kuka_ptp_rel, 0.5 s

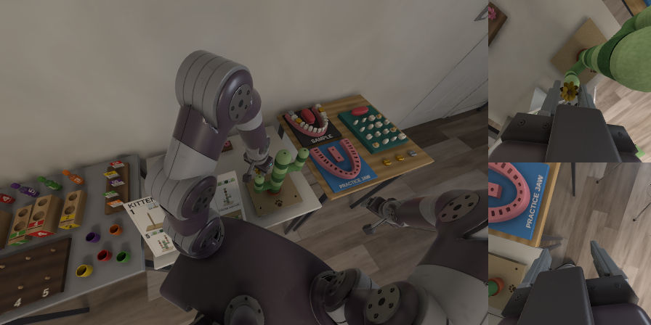R joints 22 -9 70 93 -55 0 54, 410 -327 218, 40 -15 -90, -34 -94 1, 78. L joints -11 11 20 128 -1 9 0, 371 129 266, 20 -3 -98, -20 -98 -1, 36. Torso joints 745. Base. Head 25 57. Camera 5 28 888, 50 23 -84, 42 -91 0

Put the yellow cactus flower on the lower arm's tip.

R: PTP_REL {A1 0.06, A2 0.03, A3 -0.03, A4 0.02, A5 -0.02, A6 -0.05, A7 -0.02}
L: PTP_REL {A1 -1.41, A2 -0.18, A3 0.04, A4 0.05, A5 -1.75, A6 0.15, A7 2.86}
L: GRIP(34.3)
